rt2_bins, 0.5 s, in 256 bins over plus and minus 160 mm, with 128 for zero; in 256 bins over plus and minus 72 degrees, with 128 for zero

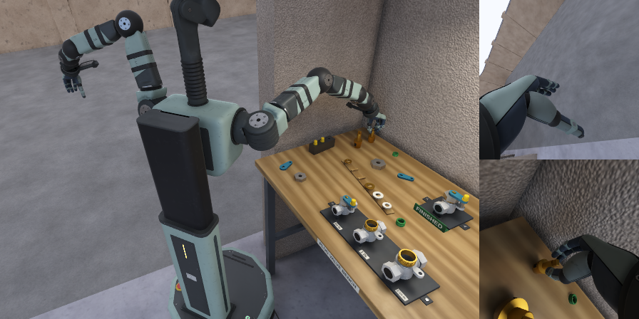R 639 -504 62, 0 -1 -100, 81 -59 1, 20, tips 13 23 104, 20 55 105, 5 56 105, -8 34 55. L 75 629 319, 0 3 -100, -31 -95 -2, 81, tips 13 10 103, 18 -89 104, 3 -89 105, -11 -90 102. Base. Camera -698 -569 810, 71 41 -58, 46 -89 -7

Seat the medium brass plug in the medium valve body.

0 127 130 128 128 128 128 225 128 132 128 128 122 128 128 123 128 128 128 128 128 128 128 128 128 128 0 128 128 128 128 128 128 128 128 128 128 128 128 128 128 128
